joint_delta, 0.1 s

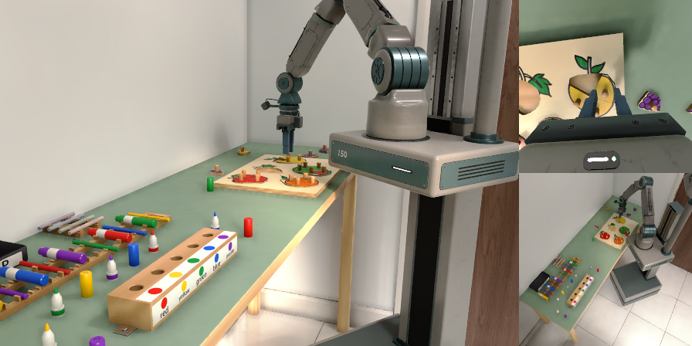R joints 109 49 22 106 -33 32 -12, 44 -496 45, 0 0 -100, -80 -60 0, 30. Torso joints 534. Base. Camera 982 878 369, -50 -83 -24, -86 51 1

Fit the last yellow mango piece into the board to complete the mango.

R490510521420527571482500 B500500500
